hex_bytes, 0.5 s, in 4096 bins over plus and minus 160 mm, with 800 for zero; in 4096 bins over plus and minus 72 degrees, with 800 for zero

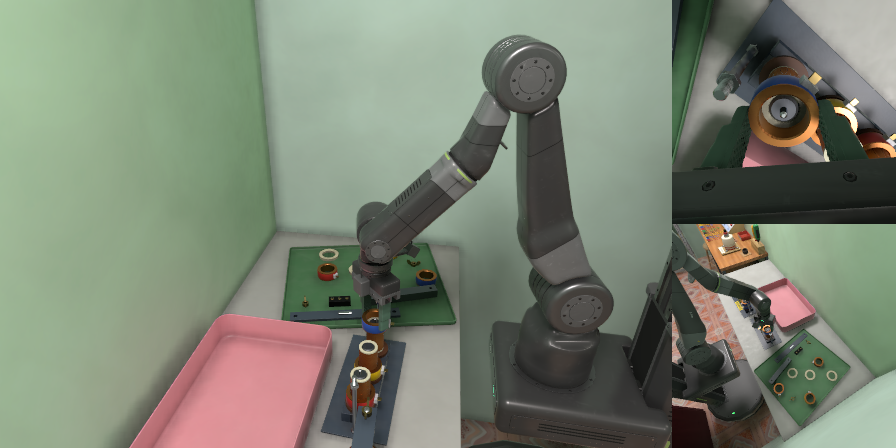R 67 671 818, 0 100 0, 51 0 -86, 54. Base. Camera 795, -1 48 88, 100 3 0

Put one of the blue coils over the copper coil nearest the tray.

7FD7FCA85800800800990800800800
